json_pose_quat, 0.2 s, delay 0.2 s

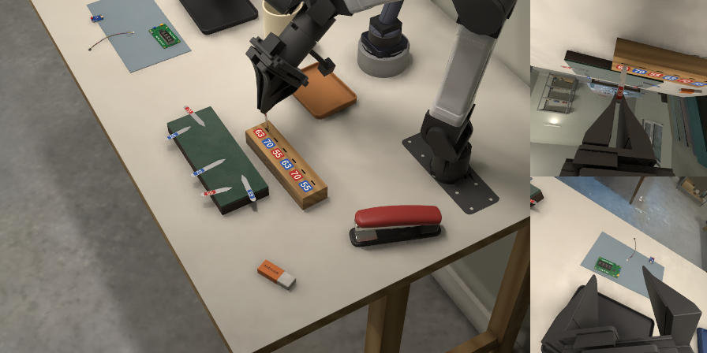R 292 -306 120, 78 8 -62, 45 -76 47, 75. L 304 80 90, 76 5 -64, -6 100 0, 8. Camera 754 1011 1072, -28 -60 -75, -88 47 -4
{"right": {"position": [0.292, -0.306, 0.120], "rotation": [0.116, 0.838, 0.329, 0.420], "gripper": 0.075}, "left": {"position": [0.304, 0.080, 0.090], "rotation": [0.422, -0.029, 0.906, 0.011], "gripper": 0.008}}

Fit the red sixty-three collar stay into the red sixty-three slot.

{"left": {"position": [0.306, 0.080, 0.090], "rotation": [0.424, -0.029, 0.905, 0.010], "gripper": 0.005}}
